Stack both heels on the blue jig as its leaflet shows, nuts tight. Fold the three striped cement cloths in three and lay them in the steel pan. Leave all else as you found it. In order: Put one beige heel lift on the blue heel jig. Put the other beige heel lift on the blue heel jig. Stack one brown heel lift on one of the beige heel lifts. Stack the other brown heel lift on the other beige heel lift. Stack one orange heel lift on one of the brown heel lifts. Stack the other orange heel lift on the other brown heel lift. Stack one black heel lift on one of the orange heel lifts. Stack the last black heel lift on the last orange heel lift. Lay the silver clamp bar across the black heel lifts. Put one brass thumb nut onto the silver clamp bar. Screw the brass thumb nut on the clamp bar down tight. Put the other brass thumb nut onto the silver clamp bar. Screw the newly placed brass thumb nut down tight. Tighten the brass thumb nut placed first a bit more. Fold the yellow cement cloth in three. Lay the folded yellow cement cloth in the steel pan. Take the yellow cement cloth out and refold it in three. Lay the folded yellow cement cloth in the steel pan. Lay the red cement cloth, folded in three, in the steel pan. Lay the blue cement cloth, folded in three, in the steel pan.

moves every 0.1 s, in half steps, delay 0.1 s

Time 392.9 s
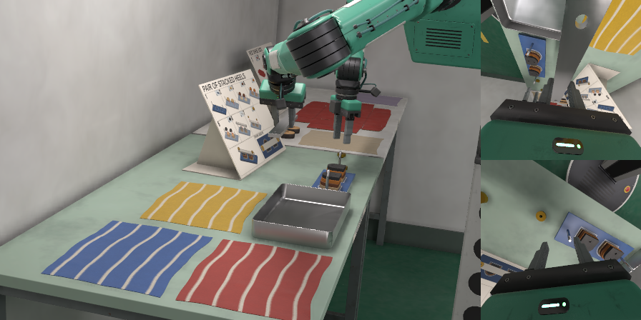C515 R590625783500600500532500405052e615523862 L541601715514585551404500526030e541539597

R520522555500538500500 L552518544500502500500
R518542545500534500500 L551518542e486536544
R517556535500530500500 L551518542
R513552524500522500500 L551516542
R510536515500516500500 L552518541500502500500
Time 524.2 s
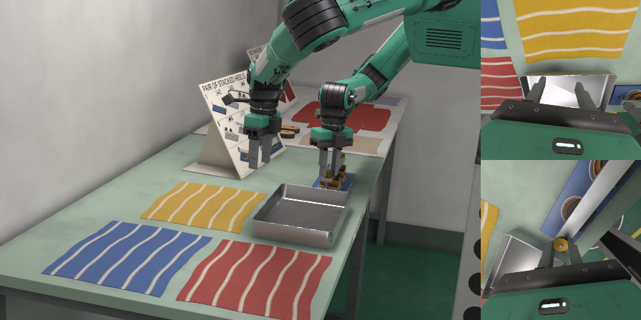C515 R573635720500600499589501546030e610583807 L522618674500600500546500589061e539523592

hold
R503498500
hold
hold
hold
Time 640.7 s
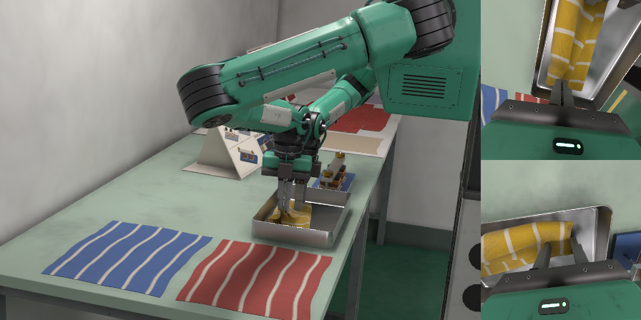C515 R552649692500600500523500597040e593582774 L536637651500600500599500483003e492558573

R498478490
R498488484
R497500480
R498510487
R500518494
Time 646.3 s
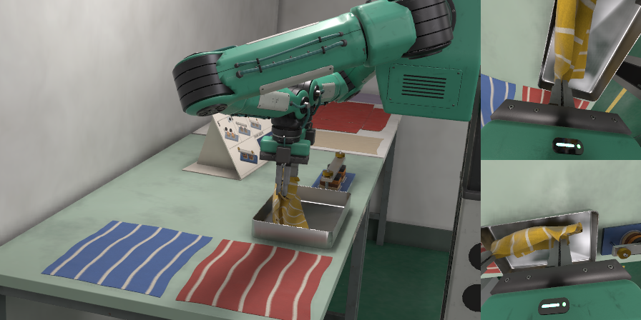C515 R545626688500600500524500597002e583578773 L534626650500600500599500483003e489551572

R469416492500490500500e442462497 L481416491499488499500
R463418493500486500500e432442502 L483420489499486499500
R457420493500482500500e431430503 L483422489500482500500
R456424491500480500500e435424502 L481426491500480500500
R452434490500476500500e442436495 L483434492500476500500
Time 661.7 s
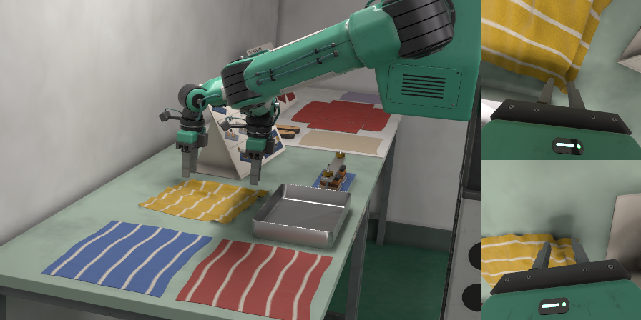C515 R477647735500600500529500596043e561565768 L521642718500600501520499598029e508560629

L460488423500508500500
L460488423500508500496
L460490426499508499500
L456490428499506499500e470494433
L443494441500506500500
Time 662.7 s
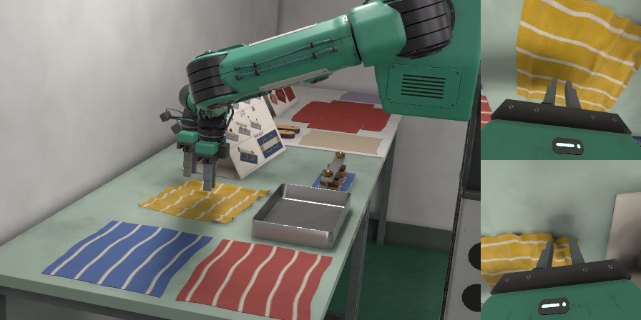C515 R477647736500600500529500596031e562565769 L489640691501600500529499596018e494555603

R516498501 L407506478
R516498501500500500492 L407506478
R516500501 L407506478499500501500
R514500502 L413508481
R510506501 L433516486
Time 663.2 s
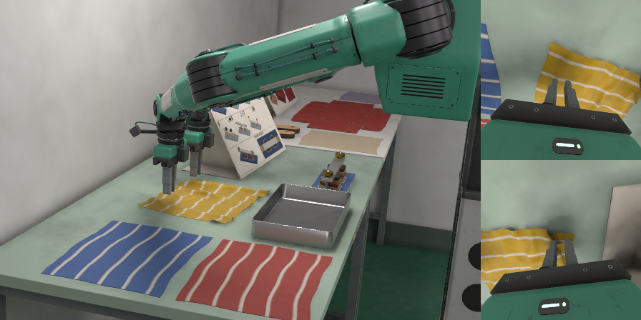C515 R482647737500600500529500596015e565565772 L462643686501600500529500596015e494555605

R507512498 L459526488501500501497
R506516497 L481530493501500501497
R503518497501500499497 L496528496
R501516499 L503520497
R501510499 L503512497
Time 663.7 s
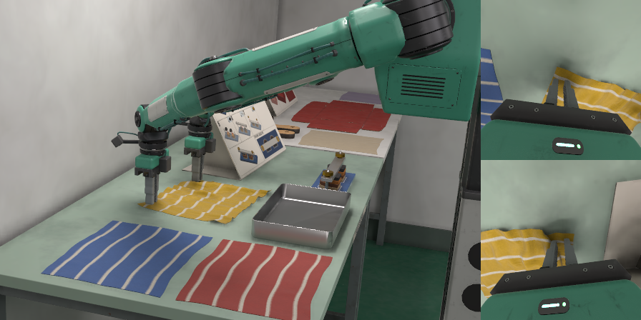C515 R482652737500600500529500596012e565567770 L456650685501600500529499596012e497559609

R503506500 L503508497
R501504499 L503504497
R501502499 L503502497
hold
hold
L501502496
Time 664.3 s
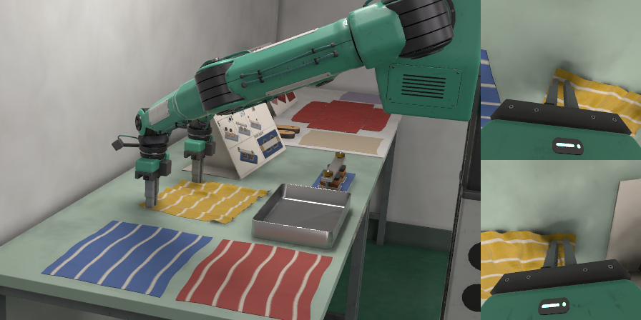C515 R482653737500600500529500596012e565568770 L456652685500600501529499596012e498560610

L501502493
L500502486
L495502479
L494502475
L494502475
L494502475
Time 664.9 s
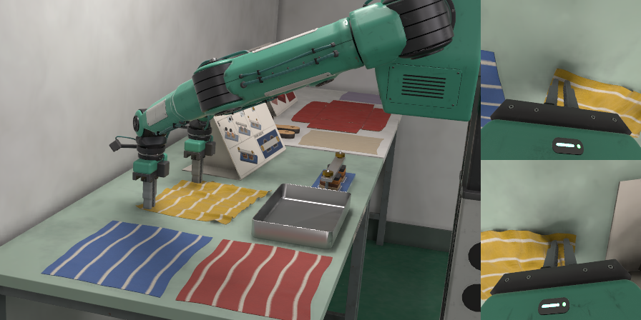C515 R482653737500600500529500596012e565568770 L454652682500600501529499596012e497560607

L495502476
L495502476
L494502475
L494502478
L497502480
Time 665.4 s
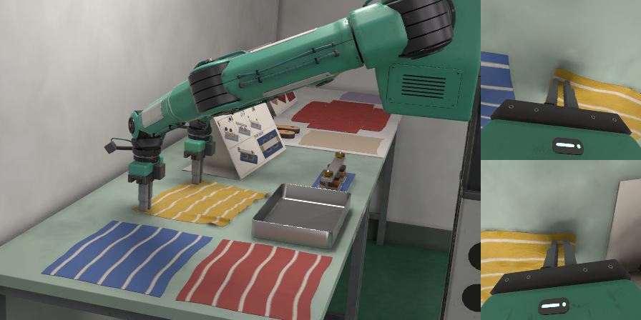C515 R482653737500600500529500596012e565568770 L452652676500600501529499596012e495559601

hold
L500502492
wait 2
R501494499 L501496496
R501484499 L504486496
R501468499 L513468495
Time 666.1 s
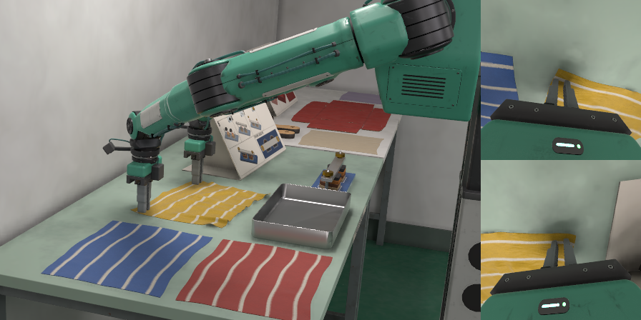C515 R482653737500600500529500596012e565568770 L452652675500600501529499596012e495559600

R503456497 L527454495
R503448494 L544446492
R501446493 L561448488
R498456490 L570456484
R497470486 L580468482
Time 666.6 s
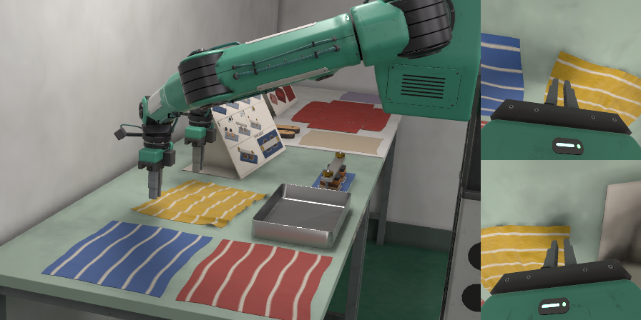C515 R482642737500600500529500596012e566563773 L460641674500600501529499596012e490553591

R497478486 L584472484
R498484487 L586474482
R501492493 L587476483
R501496496 L584476484
L572478485
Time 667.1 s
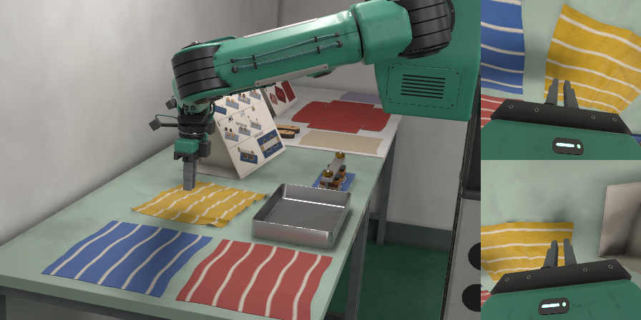C515 R481637734500600501529499596012e564562773 L485633669500600501529499596012e488549579

L555484489
L531490493
hold
hold
hold
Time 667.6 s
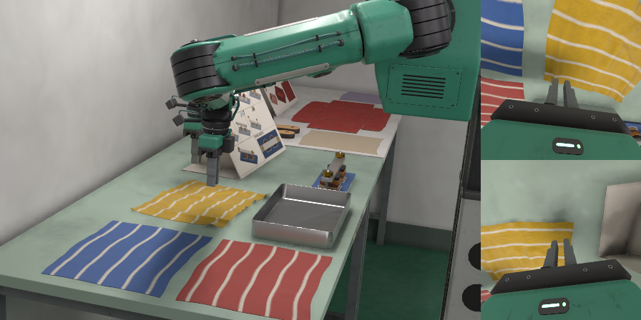C515 R481637734500600501529499596012e564562773 L494630667500600501529499596012e488548578

R521500492500500500503 L503504494
R542502485500500500496 L504508490500502500497
R560502477500502500500 L505510489
R571502471500502500497 L504512487500504500500
R578506470500502500500 L505514486500504500500
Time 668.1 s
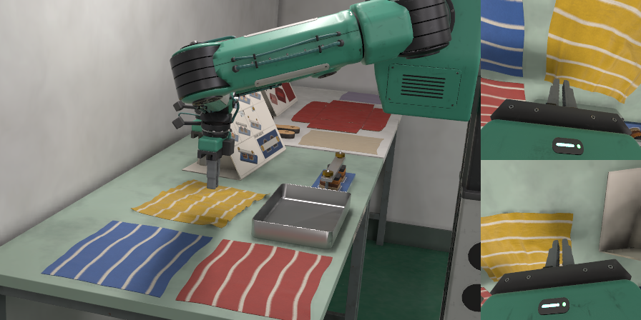C515 R489638731500600500530500596007e569562776 L494631666500600500530500595008e488549577

R578506470500504500495 L505514486500504500492
R577506471 L505514486500504500500
R576508472500502500500 L504518484
R574514474e531500513 L507524481500502500500
R570518475 L506530479
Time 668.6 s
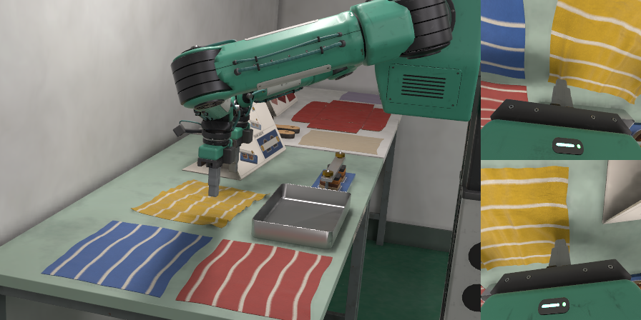C515 R509640724500600500532500595000e581564781 L495636663500600500533500594000e489551575

R564520478 L505534477
R559524481 L505536477
R543528486 L505536483
R525528491 L504534490
R510526495 L503528494
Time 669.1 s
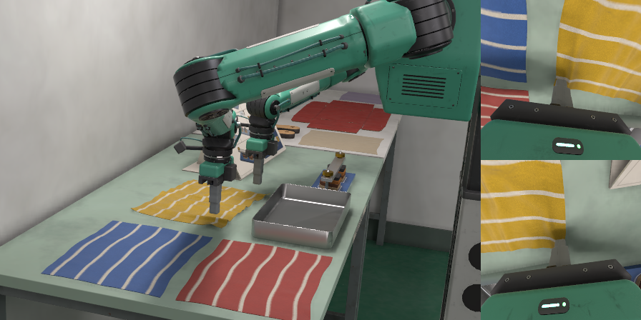C515 R525646719500600500532500595000e589565783 L496645658500600500534500594000e491555571

R504522498501500499500 L503522497
R501516499 L501516499
R501512499 L501512499
R501510499 L501508499
R501506499 L501506499
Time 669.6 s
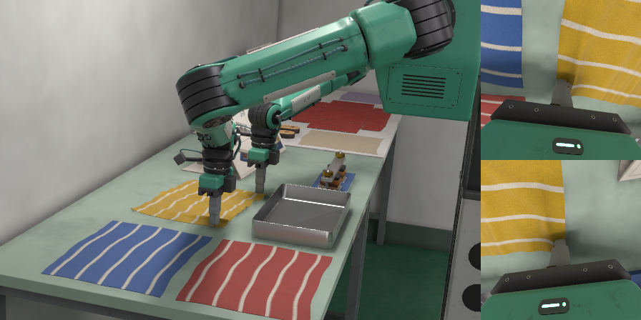C515 R526652719500600500532500595000e589568782 L496651657500600500534500594000e492558572

R500502497
hold
hold
R501500499
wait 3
R503500500 L501504496
L498504490
R503502503 L497504486
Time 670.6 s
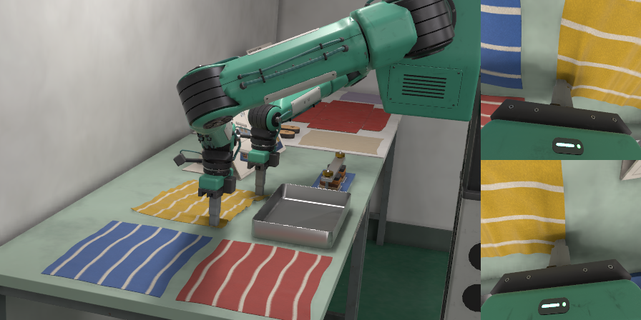C515 R527653719500600500532500595000e589568782 L496652657500600500534500594000e492558572

R503502503 L495504485
R504500504 L495504485
L495504482
R503502503 L495504482
R503500503 L494504483
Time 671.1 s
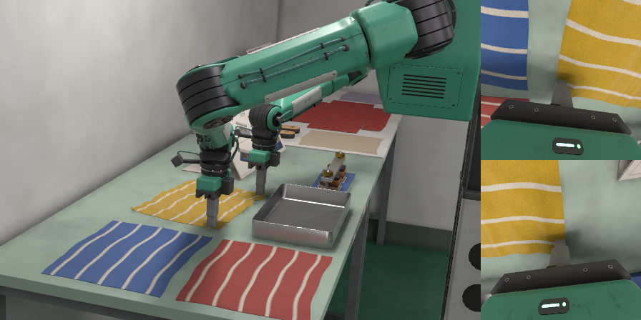C515 R527653720500600500532500595000e590568782 L495652654500600501534499594000e492558569

R504500504 L497504486
L497504489
hold
hold
hold
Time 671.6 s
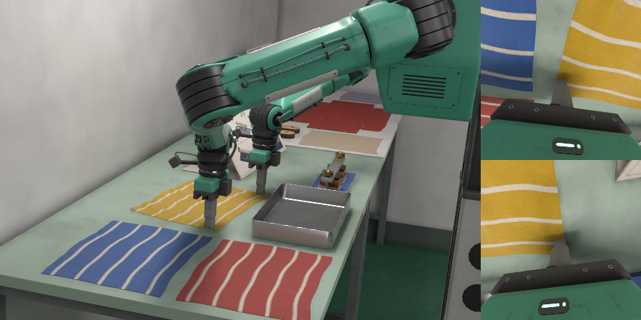C515 R527653720500600500532500595000e590567783 L494652652500600501534499594000e492557568

R501490499 L500496494
R500478500 L500488494500500500510
R487464505 L501482499500502500509
R472454512 L506478503500504500521
R457448517 L506480508500504500500
R444450519500500500510 L506484511500504500522
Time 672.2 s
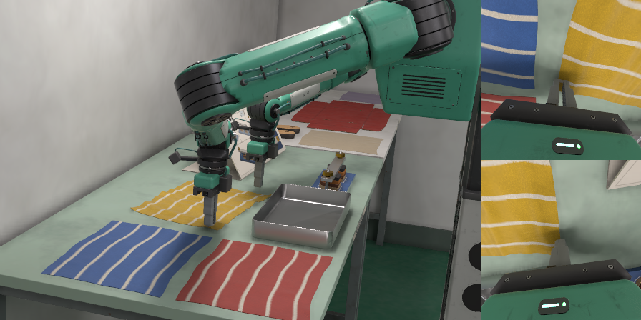C515 R524646722500600500532500595000e589565784 L494649652501600500535499594014e491556567

R430460513500502500509 L506488511500506500500
R418472505499506501507e444494480 L507488510500506500508
R412484497500506500500 L506490508500506500500
R409488494500506500510 L506492505
R408490493500508500500 L503494503
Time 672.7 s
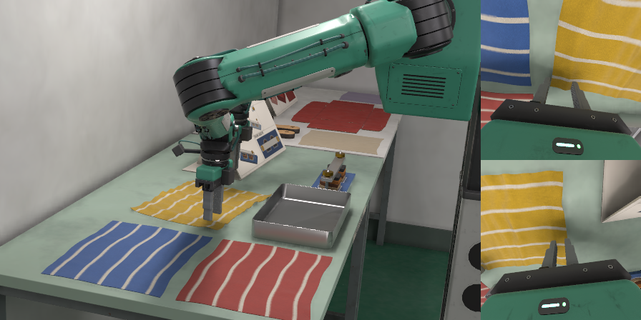C515 R502638725501600500535500594025e574563778 L495645656501600500540500592044e490554570

R411490490500508503506
R419494478 L501498499
R427496464501504501503
R439502442
R448504426500500500503
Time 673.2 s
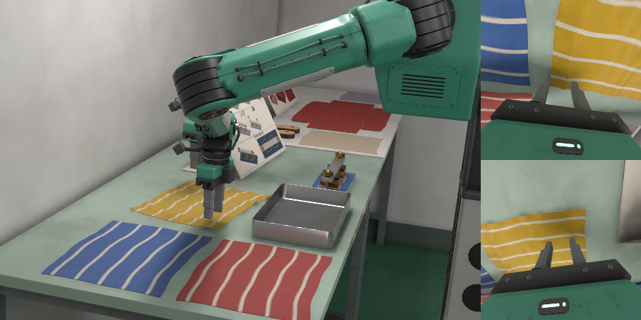C515 R481636721500600500540500592034e560564768 L495645656501600500540500592044e490554570

R453506422
R453506422501500501503
R453506422
R454506421
R454508421499500501500
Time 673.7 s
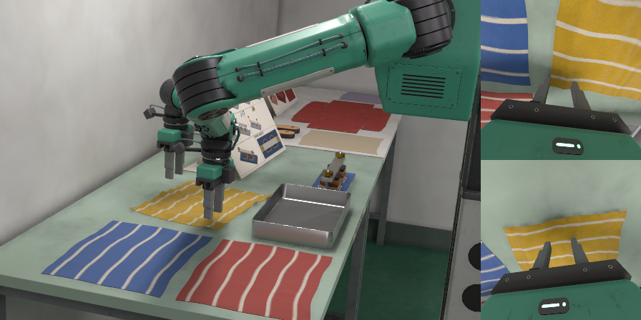C515 R467638701501600501540499592040e545567750 L495645656501600500540500592044e490554570

R455510425
R464520433
R473528441501500501503
R482528455
R488522466
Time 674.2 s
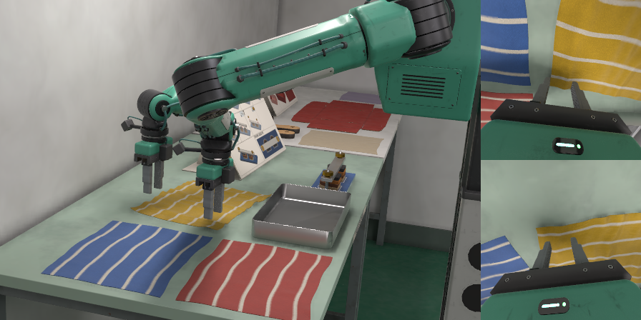C515 R456644680501600501540499592043e533568727 L495645656501600500540500592044e490554570

R495512482
hold
hold
hold
hold
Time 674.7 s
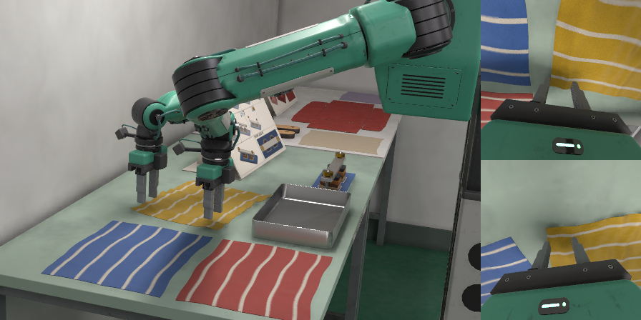C515 R454647677500600501540499592043e533568723 L495645656501600500540500592044e490554570

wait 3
R503498503
hold
R503498503
hold
hold
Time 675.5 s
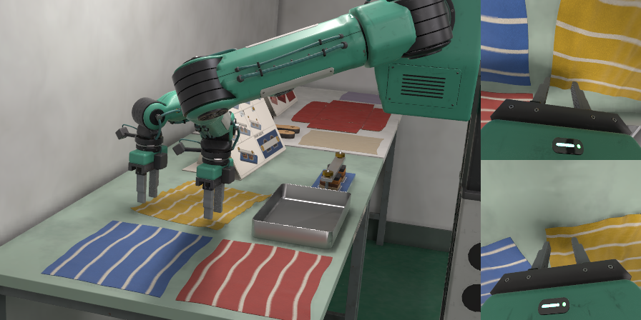C515 R454647677500600501540499592043e533568724 L495645656501600500540500592044e490554570

R501506499 L504508501
R500516497 L506518503
R498522496 L506524503
R498522496 L504524501
R501516499 L504518501
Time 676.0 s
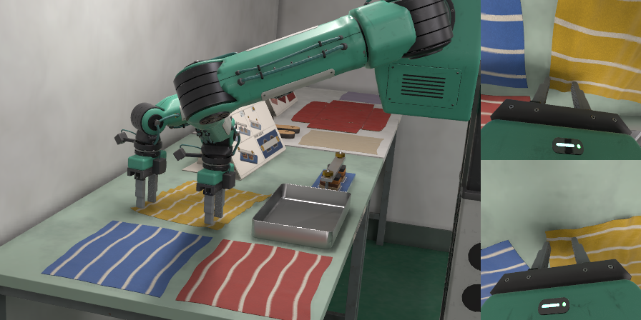C515 R453650677500600501540499592043e532569721 L496649656501600500540500592044e491556571

R503510500 L503512500
R503506500 L503508500
R503506500 L503506500
hold
hold
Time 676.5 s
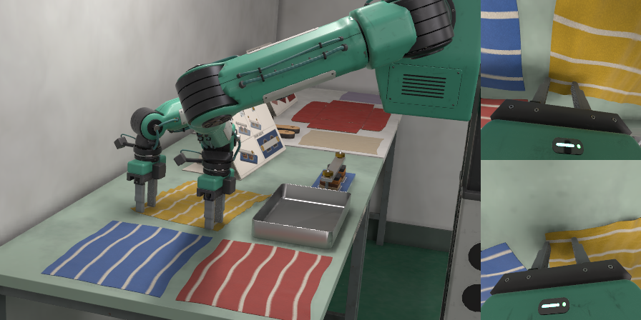C515 R453653677500600501540499592043e532570719 L496652656500600500540500592044e492558572

R503504503500500500494 L503504503500500500494
R504502504500500500490 L506502505500500500490
R504502507499500499490 L506502505500500500493
R506502508499500499490 L506502505500500500490
R507502510 L506502505
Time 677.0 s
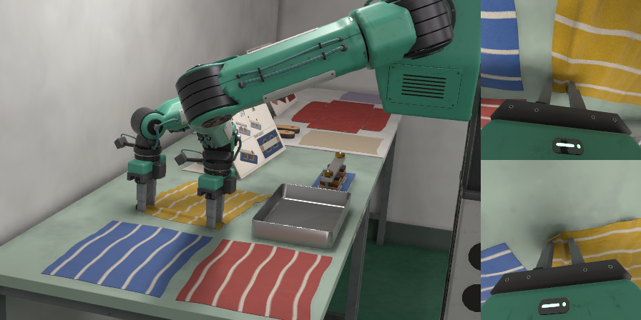C515 R454653677500600500540500592023e533570720 L497652657500600500540500592024e492558573

R506502508500500500495 L506502505501500499495
R506502508 L506502505
R506502508500500500494 L506502505500500500494
R506502508 L506502508
R506502508500500500495 L506502505500500500495
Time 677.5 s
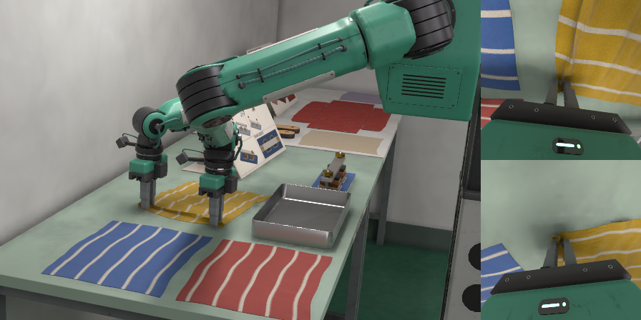C515 R454653679500600500540500592013e533570722 L497652659500600500540500592013e492558574

R506502508 L506502505
R506502508500500500495 L506502505500500500495
R507502507 L506502505
R506502508 L506502505
hold
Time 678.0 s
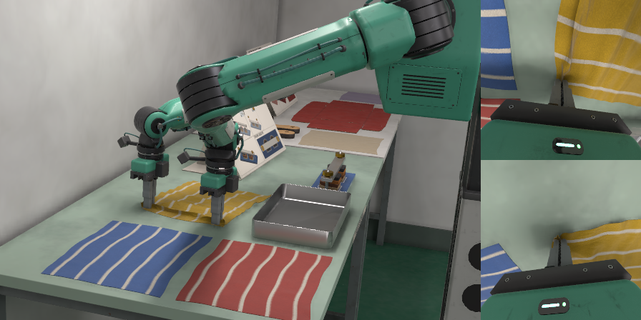C515 R455653680500600500540500592002e534571724 L498652660500600500540500592003e492558576

hold
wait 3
R504494504 L504494501
R506484505499500501500 L504484504497500500500
R504470507494500503500 L504472504494500503500
R504460507492500503500 L506464508494500503500
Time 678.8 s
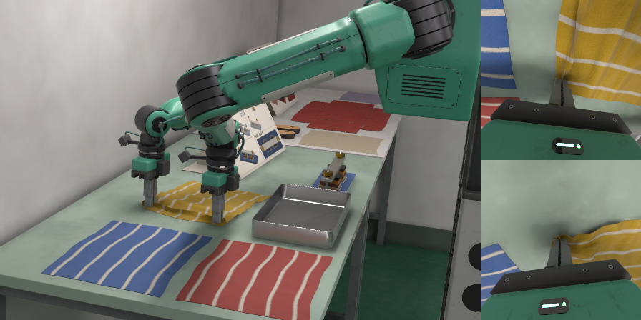C515 R456651681499600499540501592002e535570728 L498650661500600499540501592003e491557577

R507458515492500503500 L509460514492500503500
R512462522490500505500 L512462522489500503500
R515464534487500505500 L517464535487500505500
R520466540486500506500 L520468540486500506500
R521474545485500507500 L522476543485500507500
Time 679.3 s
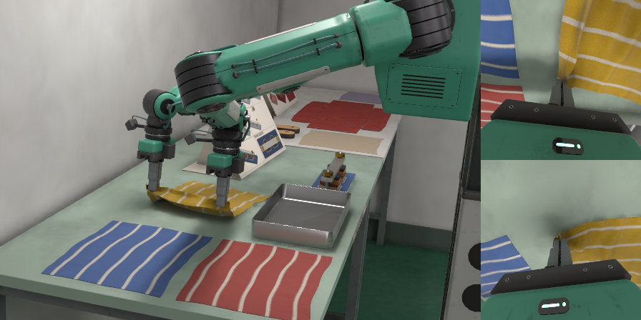C515 R458642686496600491540510591002e539569739 L500641666497600491540509591003e490553585

R522486543485500507500 L522486543485500507500
R521500545485500507500 L521498545485500507500
R521510542486500506500 L520510543485500507500
R520518540486500506500 L519518538486500506500
R518524536486500506500 L519522535489500506500
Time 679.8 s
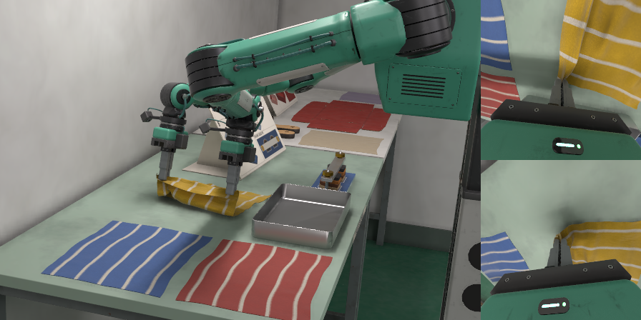C515 R463640699489597476539526589002e553572756 L506639679490596476539526588003e495553609

R514528529489500506500 L515528528489500506500
R512532522490500505500 L512532522489500506500
R509528517492500506500 L509528517493502504500
R507520513493502504500 L507520513494502503500
R506510505 L504510504
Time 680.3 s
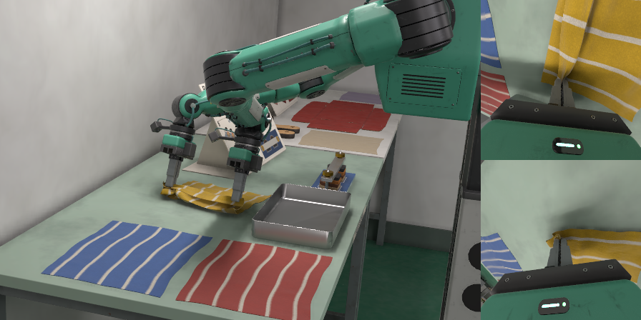C515 R466648706486593467537536586002e559575759 L509646686486593467538536585003e501557620

hold
hold
hold
hold
hold
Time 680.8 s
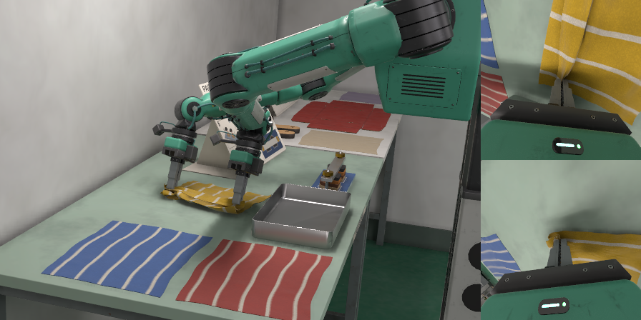C515 R467649707485593466538537585002e560576759 L510648687485593466538537585003e503558622

R500496497
R500496494
hold
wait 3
R500496497504500498510 L501496496504500498510
R501494496508500497524 L500494494508500497524
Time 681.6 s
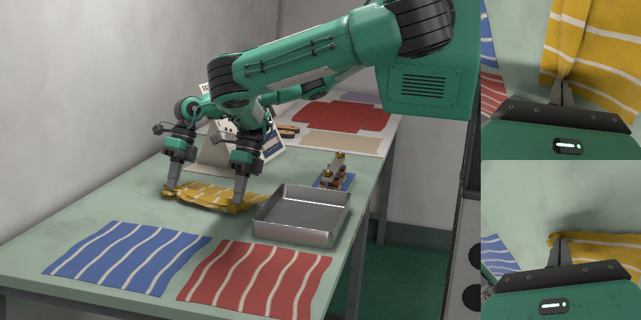C515 R466649707485593466538537585002e560576759 L510648687485593466538537585003e503558622

R500492492511498494500 L498494493513500495500
R501494493513500493520 L500494494514500494520
R500492497518500492500 L500494497517500491500e486508462
R501492499522500491520 L501492499521500490519
R503492497525500488500 L503492500525500491500
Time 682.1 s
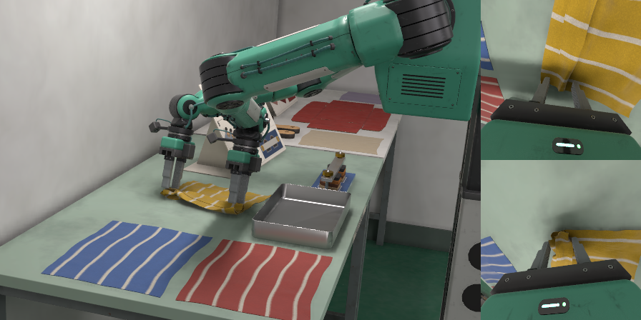C515 R466648706490597476539526588045e555573757 L509647686490597477539525588046e499558614

R504492498525500488515 L503492500527498489515
R504494498524500489500 L503494500524500489500
R503494503522500491500 L503494500522500491500
R503494500514500494500 L503496500
hold
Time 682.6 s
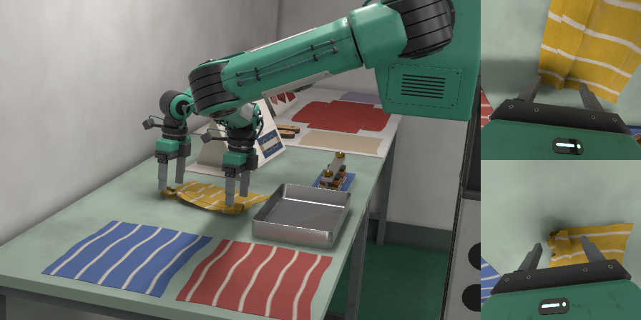C515 R466647707499600498540502592080e547569751 L510645687499600499540502591080e495560601

hold
hold
hold
hold
hold
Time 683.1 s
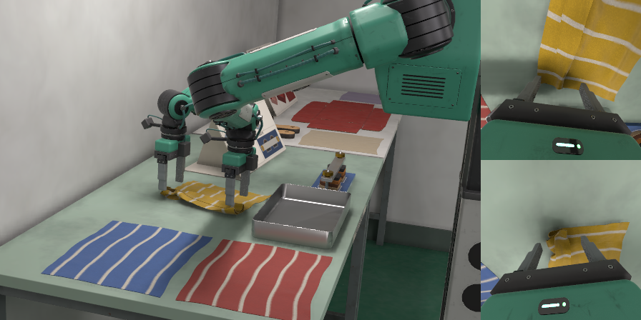C515 R466646707500600500540500591080e546569751 L510645687500600500540500592080e495560600

L501500496
hold
hold
L501498499501500499500
hold
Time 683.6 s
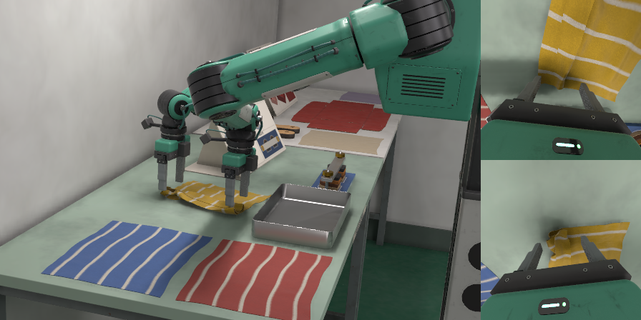C515 R466646707500600500540500591080e546569751 L510645686500600500540500591080e495560599

R504498498500500500486 L501498499500500500486
R506498497 L500498497
R508496497500500500469 L497496497500500500470
R511496494
R511496494500500500481 L497498497500500500481
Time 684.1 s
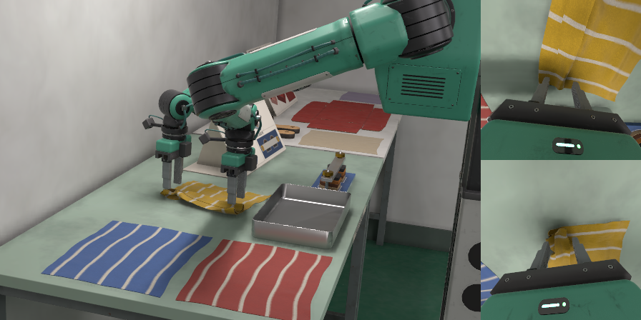C515 R468646706500600500540500591046e547569752 L509645686501600500540499591047e495560599

R511498494 L497498497
R510500495500500500492 L497502497501500501492
R507508496 L500508497
R506514497 L501516496500500500500
R503520497 L500520497
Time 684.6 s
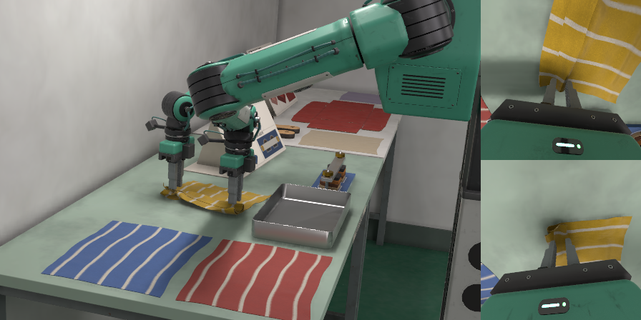C515 R470647705500600500540500592019e548570752 L508647686500600501540499591020e495560599

R501520499 L501520499
R501516499 L501514499
R501510499 L501510499
R503506497 L501508499
R503504497
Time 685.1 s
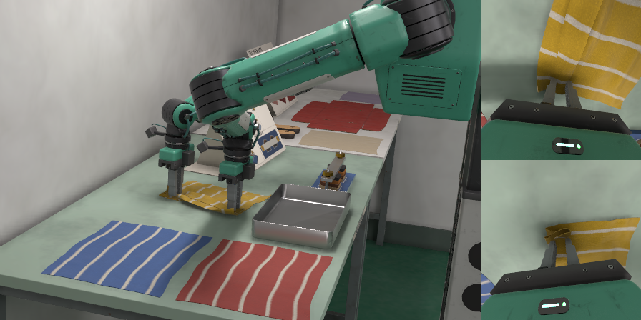C515 R470652705500600500540500592019e548572750 L508651686500600500540499591020e496562600

R501502499 L501502499500500500497
L501504499500500500490
hold
L503502497500500500508
hold
hold
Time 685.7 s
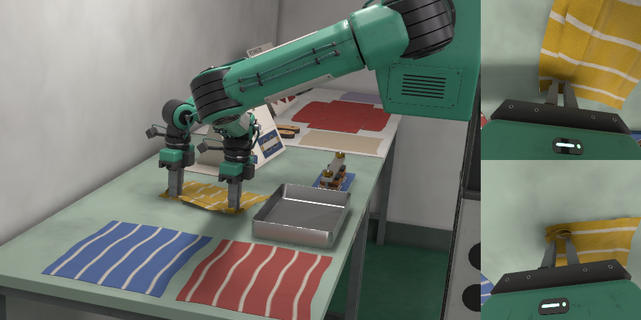C515 R470652705500600500540500592019e548572750 L508651686500600500541500591011e496563600

hold
hold
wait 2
R501500499500500500495 L501502499500500500496
hold
L503502497500500500497
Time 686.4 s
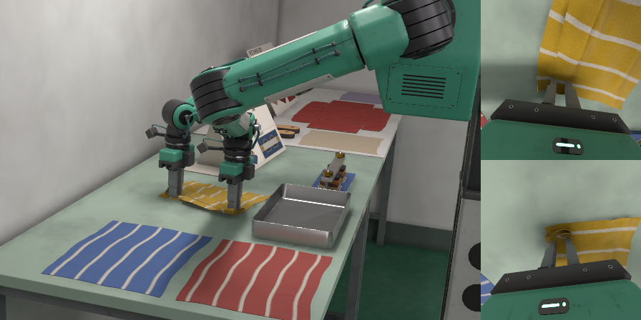C515 R470652705500600500540500592014e548572750 L508651686500600500541500591016e496563600

hold
R503500500500500500496 L501502499501500501497
hold
R503500500501500501497
hold
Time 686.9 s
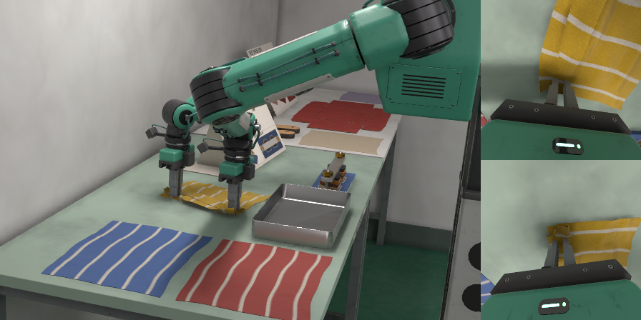C515 R470652705500600500540500592010e548572750 L508651686500600500541500591012e496563600

R501500499501500499505
hold
R501500499
hold
hold
hold
